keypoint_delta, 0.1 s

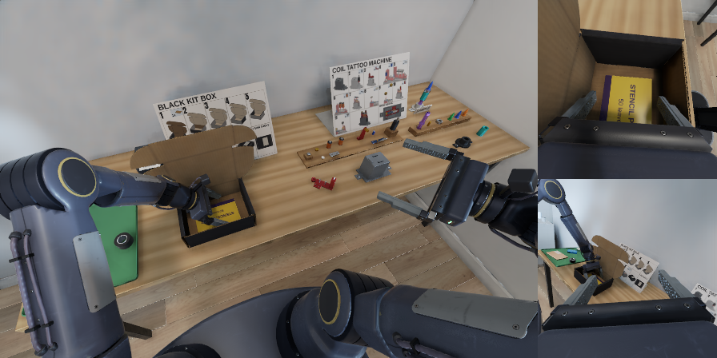R 248 343 294, -80 12 59, 51 -40 76, 110. L -167 704 424, 56 80 21, 35 0 -94, 110. Base. Camera 746, 0 78 62, 100 0 0

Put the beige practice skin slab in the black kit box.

R501500499500500501500500500 L488459491503498501507495502 B500500500
